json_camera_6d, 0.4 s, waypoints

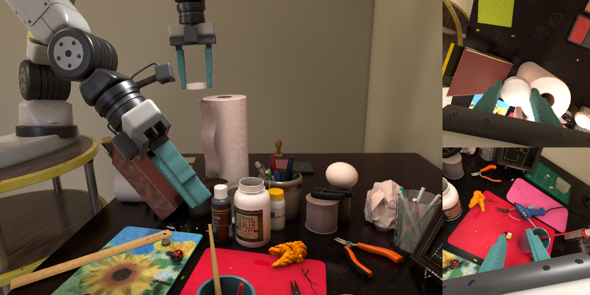R -36 71 464, 63 78 -2, 26 -24 -93, 38. L -63 -164 821, 5 96 27, 100 -4 -6, 54. Camera 376, -5 -96 -27
{"right": {"position": [-0.036, 0.071, 0.464], "rotation": [0.729, -0.583, 0.357, 0.265, -0.241, -0.934], "gripper": 0.038}, "left": {"position": [-0.063, -0.164, 0.821], "rotation": [0.047, -0.271, 0.961, 0.997, -0.038, -0.060], "gripper": 0.054}}

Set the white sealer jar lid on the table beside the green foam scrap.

{"right": {"position": [-0.041, 0.079, 0.423], "rotation": [0.740, -0.474, 0.477, 0.385, -0.283, -0.878], "gripper": 0.034}, "left": {"position": [-0.058, -0.189, 0.961], "rotation": [0.249, -0.278, 0.928, 0.967, 0.018, -0.254], "gripper": 0.045}}
